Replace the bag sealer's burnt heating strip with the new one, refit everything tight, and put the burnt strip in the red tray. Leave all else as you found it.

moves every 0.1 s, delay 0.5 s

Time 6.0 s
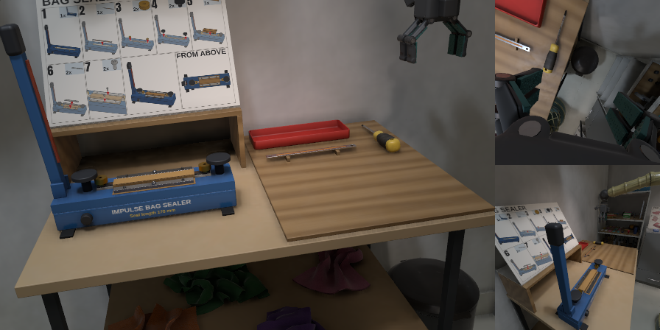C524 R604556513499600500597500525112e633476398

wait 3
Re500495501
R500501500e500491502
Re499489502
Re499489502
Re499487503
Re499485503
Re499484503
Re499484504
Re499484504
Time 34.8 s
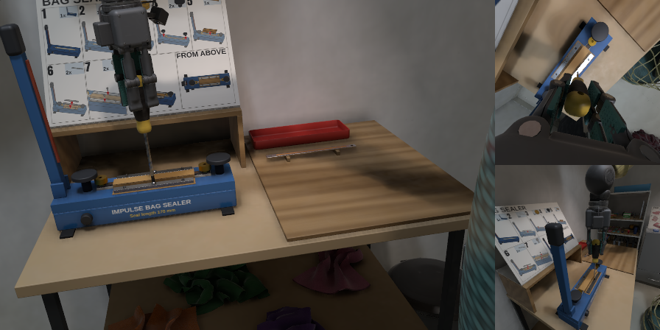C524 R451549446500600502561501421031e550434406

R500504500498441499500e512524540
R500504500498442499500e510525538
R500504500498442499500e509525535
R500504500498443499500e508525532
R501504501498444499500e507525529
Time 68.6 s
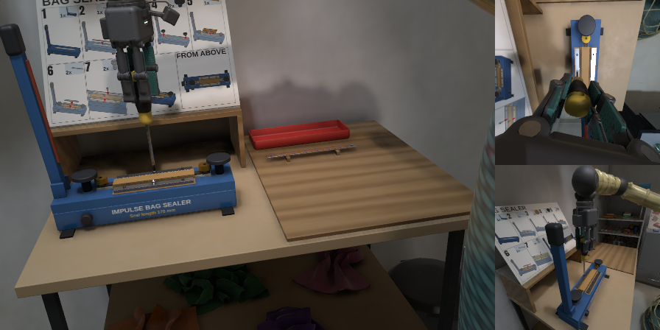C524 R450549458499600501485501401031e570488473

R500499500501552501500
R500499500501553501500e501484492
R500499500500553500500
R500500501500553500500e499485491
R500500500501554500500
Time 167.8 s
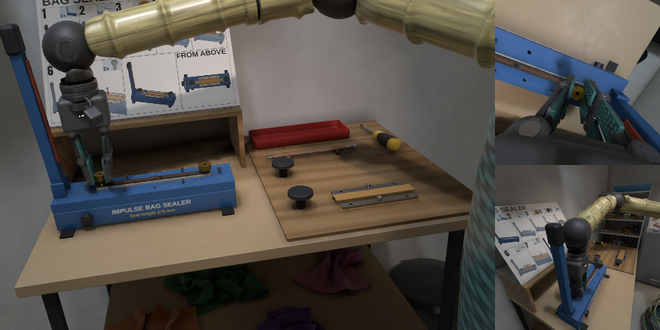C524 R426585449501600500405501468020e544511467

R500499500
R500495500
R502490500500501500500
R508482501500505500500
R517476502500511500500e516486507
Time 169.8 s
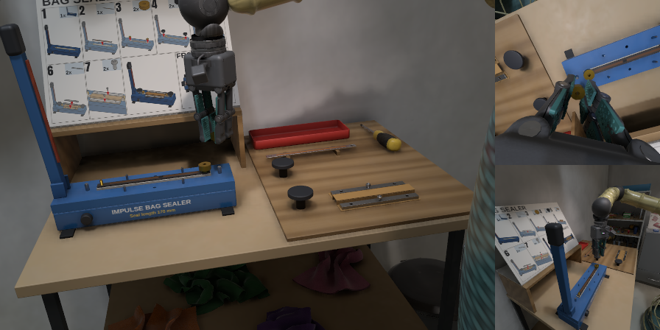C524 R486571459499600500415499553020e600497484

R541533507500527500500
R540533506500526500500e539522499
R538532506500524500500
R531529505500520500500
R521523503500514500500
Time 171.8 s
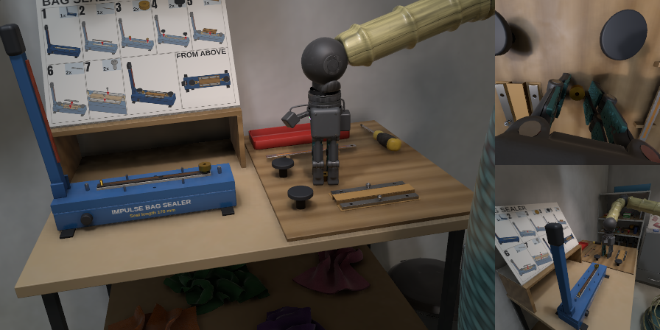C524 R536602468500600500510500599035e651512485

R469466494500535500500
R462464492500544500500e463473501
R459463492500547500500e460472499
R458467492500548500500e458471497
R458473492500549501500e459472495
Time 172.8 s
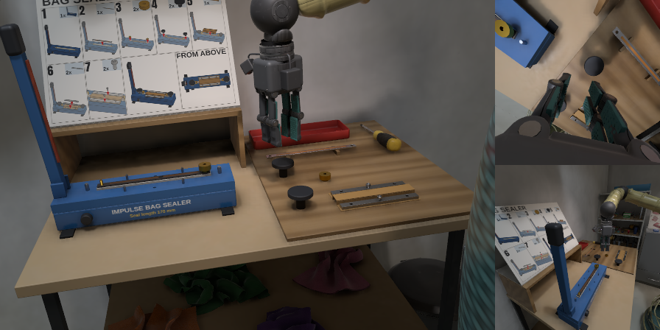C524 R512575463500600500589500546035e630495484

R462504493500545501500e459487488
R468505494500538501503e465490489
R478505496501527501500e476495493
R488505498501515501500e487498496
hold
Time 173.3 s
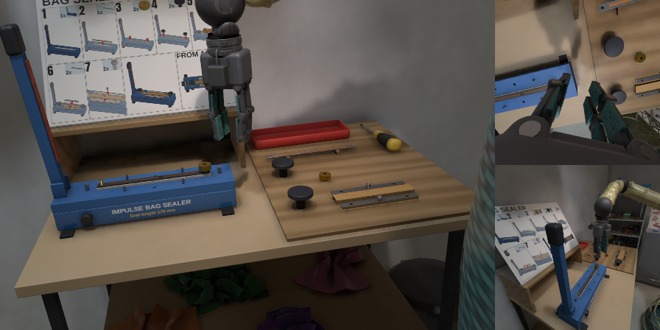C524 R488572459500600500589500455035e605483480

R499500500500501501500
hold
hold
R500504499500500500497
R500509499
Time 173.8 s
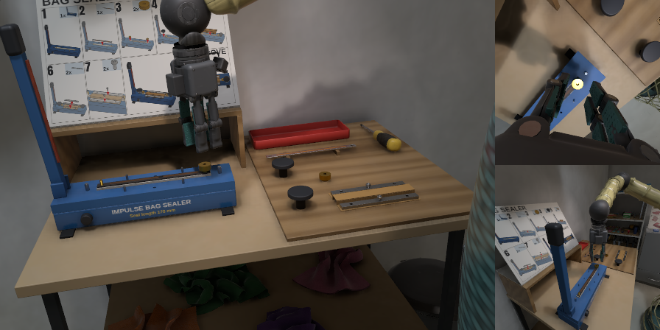C524 R475574457500600500555500416038e588479475

R500515499
R500519499e496509504
R500518499
R500516500
R500510499
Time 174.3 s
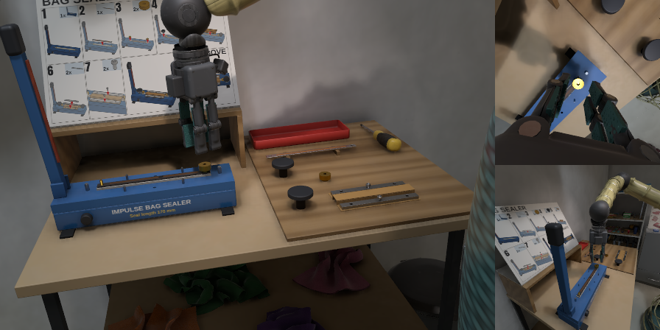C524 R475575457500600500554500416035e588479475

R500505499
hold
hold
R500500500500500500465
hold
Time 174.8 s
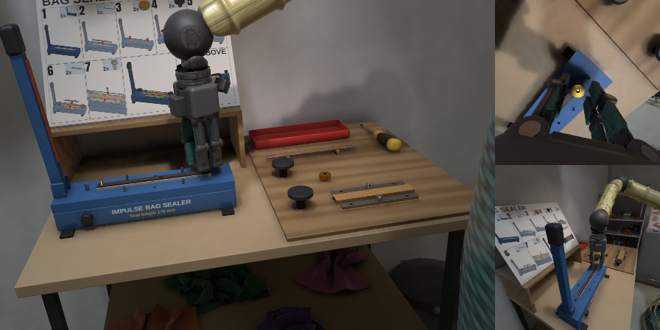C524 R475585456500600500554500416035e586482476

hold
hold
hold
hold
R500500500500479500500e502508504
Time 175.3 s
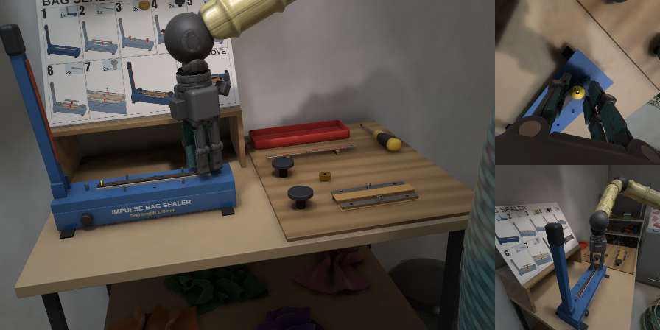C524 R475586456500600500554500416025e585483476

R500499500500457499500e504515508
R500499500499450499500
R500500500499450500500e505514507
R500500500500450500500e504515507
R500499500500449500500e504515507
R500499500500449500500
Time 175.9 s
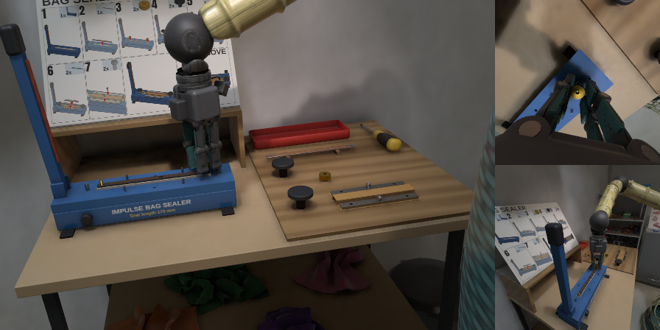C524 R475586456500600500565500424021e586484477

R500499500500450499500e502513505
R500499500500450499500
R500499500500449499500e502512505
R500499500500449499500
R500499500500449499500e501511504
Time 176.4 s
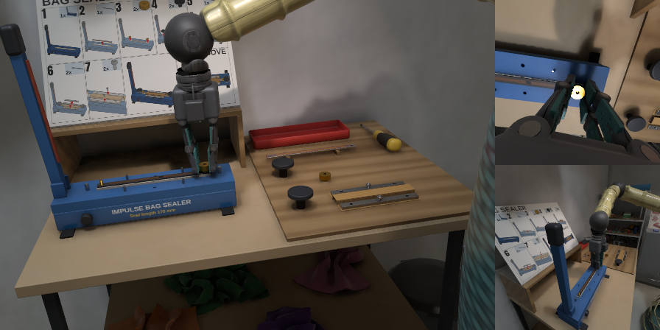C524 R475586456500600500599500511020e588492481

R500499500500450499500
R500499500500450499500e501510503
R500499500500449500500
R500499500500449500500e502509503
R500499500500449499500
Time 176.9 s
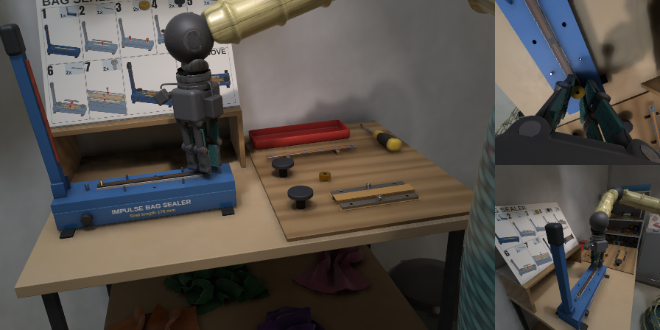C524 R475585456500600500547500588020e589498483

R500499500500449499500e499509502
R500499500500450500500
R500499500500449500500e500509502
R500499500500450499500
R500499500500449499500e500508502
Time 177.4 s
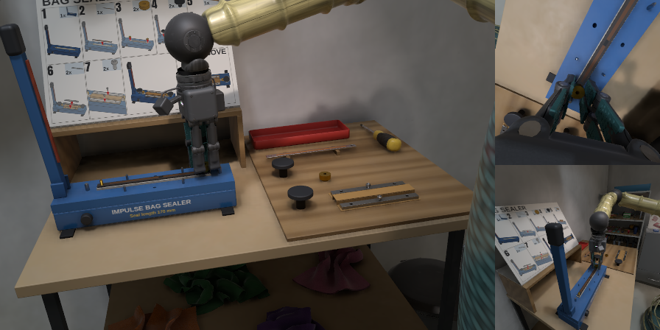C524 R475585456500600500454500589020e590504485

R500499500500449499500
R500499500500450499500e500508502
R500499500500449499500
R500499500499449499500e499507501
R500499500500449499500
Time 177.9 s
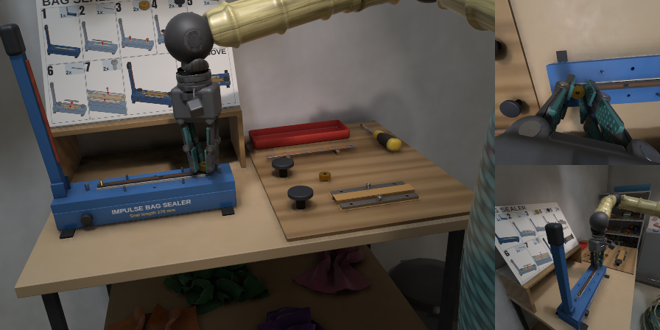C524 R475585456500600500401500512020e590508486

R500499499500454500500e500506501
R500499499500472500500
R500499499500490500500
hold
hold
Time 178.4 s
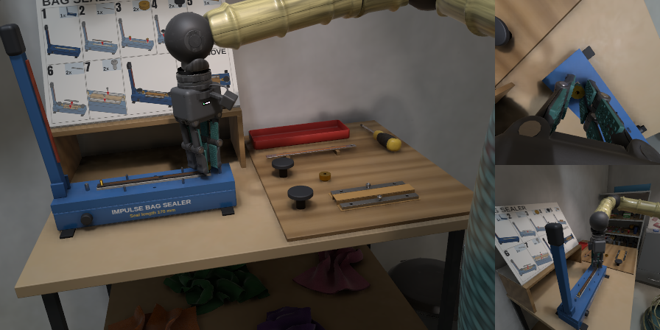C524 R475585456500600500435500424020e591513487

hold
hold
hold
hold
R499499498
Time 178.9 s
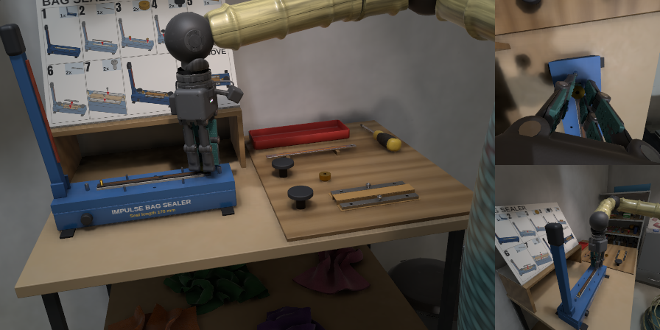C524 R475585456500600500474500403020e591514488

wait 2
R500499499500522500513e500499500
R500499499500543500500
R500499499500550500500e498493498
R500499499501551500500e500495499
R501500500500551500500
R500500500500550500500e499492498
R499499499500550500500e498494498
R500500499501550500500e501494499
R500500500501550501500
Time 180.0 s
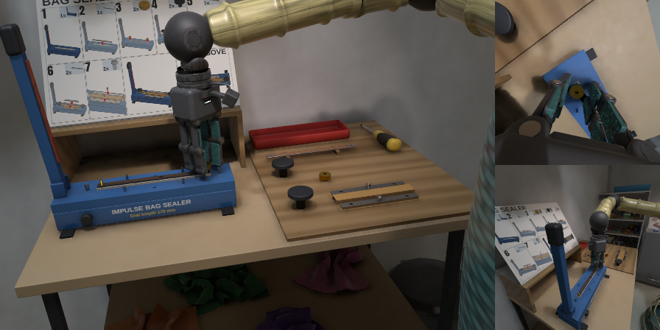C524 R475585456500600500430500429033e591512487

R500500500500551501500e500492498
R500499500500551500500
R500500500500551500500e500492498
R500499500500550500500e499494498
R500500500500550500500
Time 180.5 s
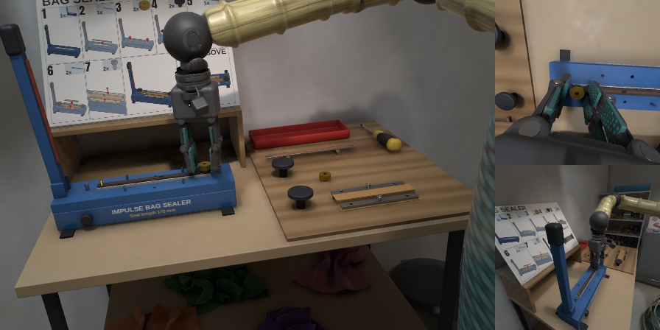C524 R475585456500600500402500518033e590508486

R499500500501551500500e498490497
R500499499501551500500
R500499499500550501500e499491497
R500500499500551501500e499492497
R500500500500551500500e499492497
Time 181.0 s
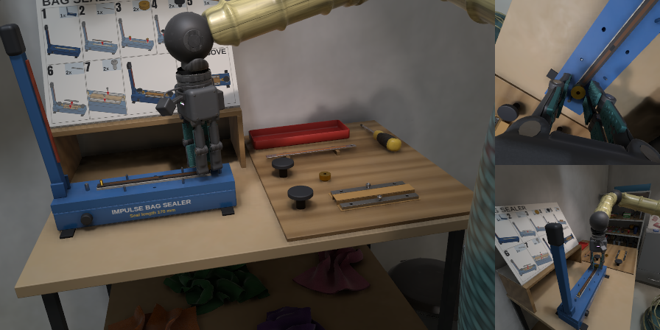C524 R476585456500600500460500591033e590504485

R500499500500550500500
R500500500500550500500e498487495
R500499500501551501500e498490496
R500500499500551500500
R500500499500550500500e497487494
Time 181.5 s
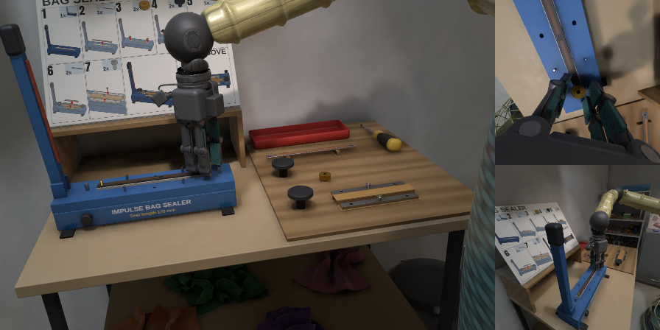C524 R475585456500600500553500585033e589498483

R499499500501550501500
R500500500500551501500e497487494
R500499499500551500500e497488494
R500500500500543500467
R500500500500507500500e500498499
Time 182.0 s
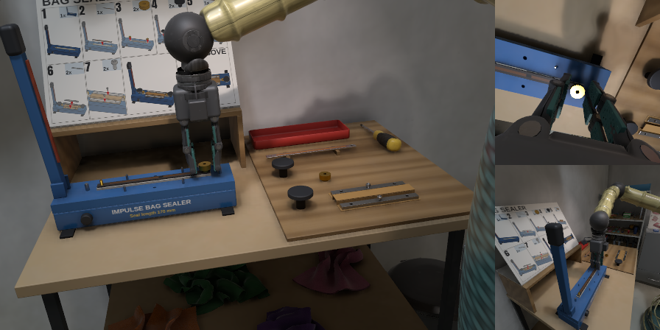C524 R476585456500600500600500503033e588492480

R500499499500469500500e503510506
R500500500500452500500e504515508
R500500499500448500500e504515507
R500500499500449500500e503516507
R500500499499449499500
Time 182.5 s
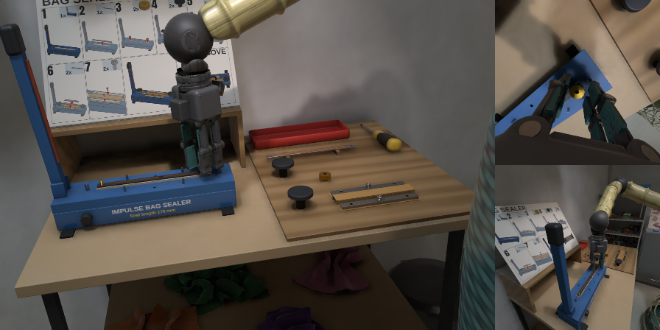C524 R475586456500600500563500422032e586484477

R500500499499448499500e502514506
R500500499500449499500
R500500499500450499500e501513505
R500500499500450499500
R500500499500449499500e501512504
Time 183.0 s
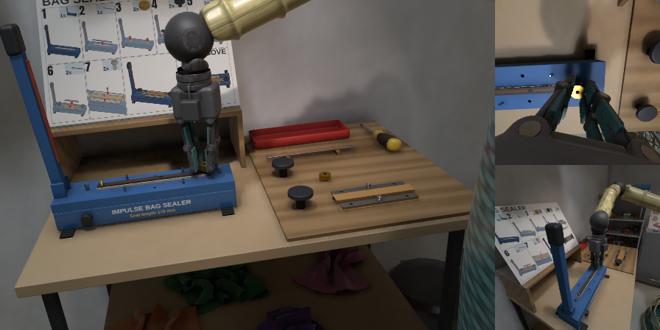C524 R475585456500600500600500490020e588491480

R500500499500450499500
R500500499500450499500e501512504
R500500499500449499500
R500500499500449499500e501510503
R500500499500449499500
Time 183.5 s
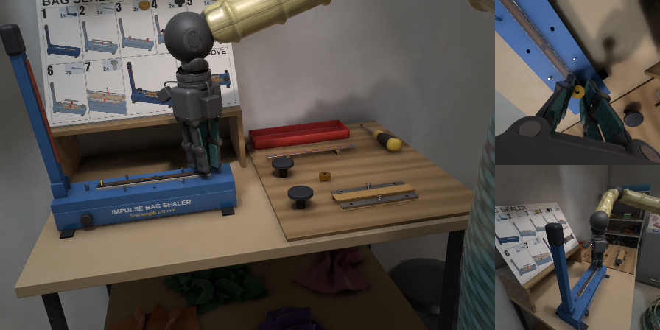C524 R475585456500600500563500577020e589497483

R500500499499449499500e500510503
R500500499499450499500
R500500499499450499500e501511503
R500500499500449499500
R500500499499450499500e500509502
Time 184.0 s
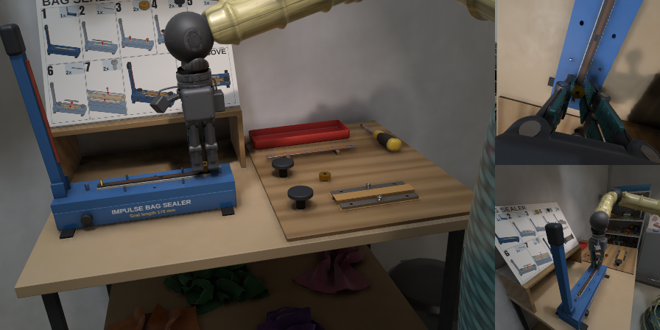C524 R476585456500600500472500596020e590503485

R500500499499449499500
R500500499500450499500e500509502
R500500499500450499500
R500500499500449499500e500508502
R500500499500449499500
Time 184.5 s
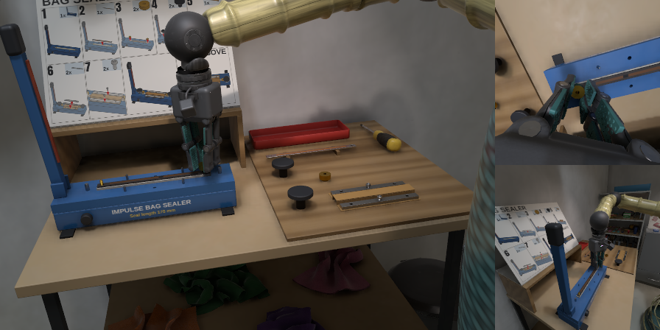C524 R476585456500600500405500531020e590507486

R500500499500449499500e499507501
R500500499500453499500
R500500499500471499500
R500500499500490499500
Re500504501
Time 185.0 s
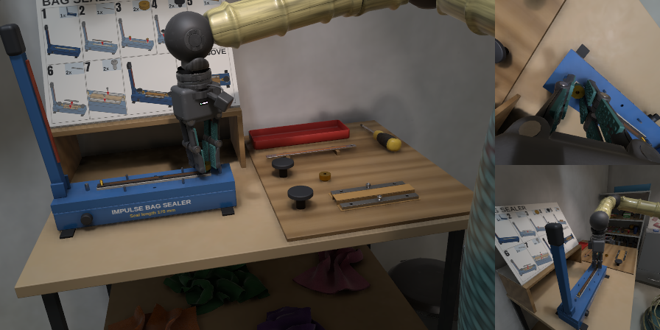C524 R476585456499600500421500439020e591512487

hold
hold
R500500499500522500513
R500500499500544500500e500494499
R500500499500551500500
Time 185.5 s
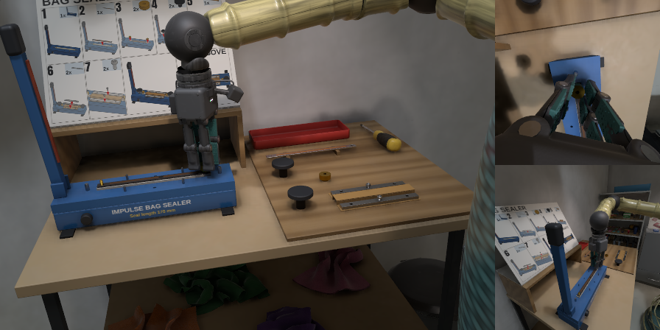C524 R476585456500600500474500403020e591513487

R500500499500550500500e500495499
R500499500500550500500
R500500500500551500500e498494498
R499499500501551500500e500495499
R500500500501551500500
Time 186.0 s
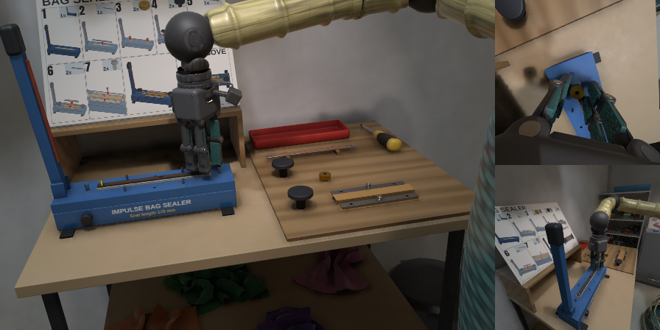C524 R476585456500600500444500417033e591513487

R500500500500550501500e500492498
R500499499500550501500e501495499
R500500500500551500500
R500500500500551500500e497491497
R500499499500550500500
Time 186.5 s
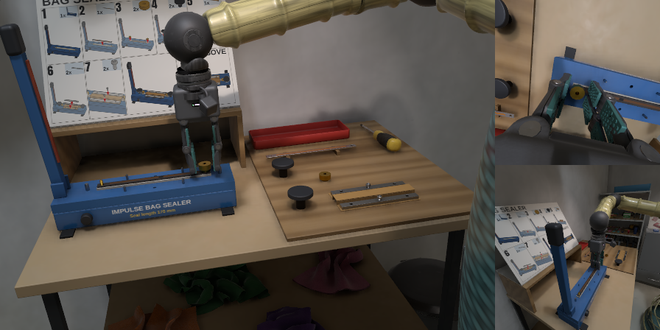C524 R475585456500600500400500499033e590510486

R500499500501550500500e498491497
R499499500501550500500
R499501499500550501500e499491497
R500499499500550501500e500493498
R501500500500551500500
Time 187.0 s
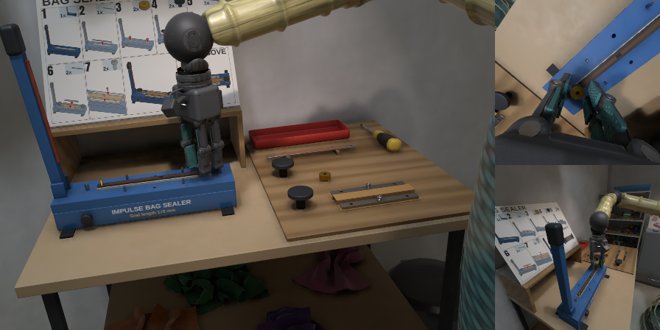C524 R475585456500600500443500582033e590505485

R500500500500550500500e498490496
R499499499500550500500e499491497
R500500500500550500500e498490496
R500500500501551501500e498488495
R500500499501551500500
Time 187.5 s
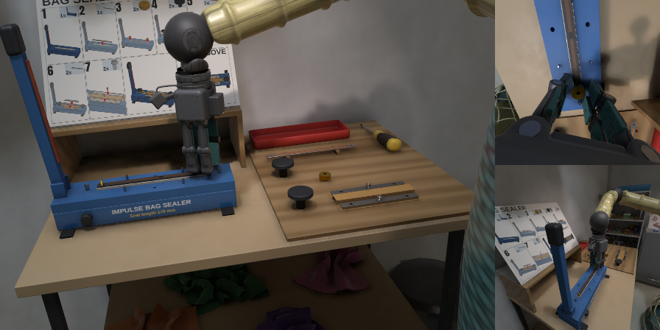C524 R475585456500600500536500593033e589500484

R500499499500551500500e497488495
R499499500500550501500
R501500501500551501500e498487494
R500499500500551500500e497488494
R500499499500543500467
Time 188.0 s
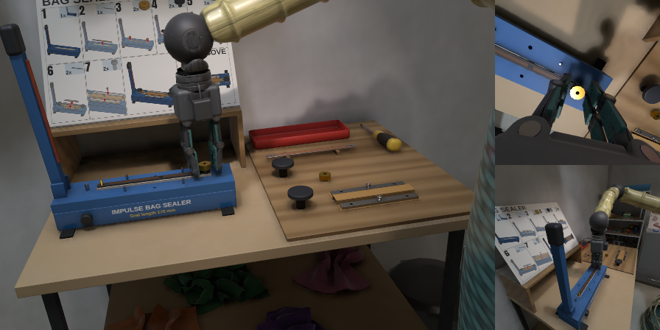C524 R475585456500600500597500524033e588494481

R500500499500507500500e499498499
R500499500500469500500
R500500500500452500500e504514507
R500500500500448500500e504517508
R500500500500449500500e504515507
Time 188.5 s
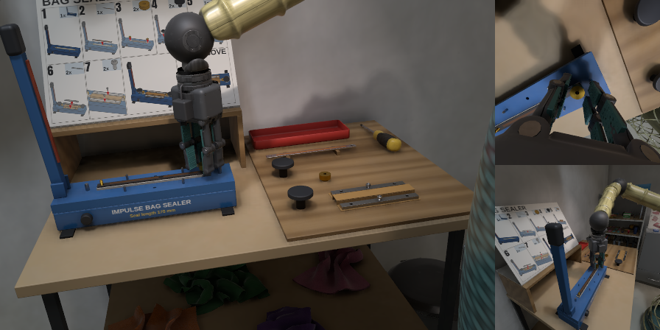C524 R475585456500600500574500432033e586486478

R500500500500449500500e503514506
R500500500500449499500e502514506
R499500500500449499500
R499500500500450499500e500511504
R499500500500450500500e502514505
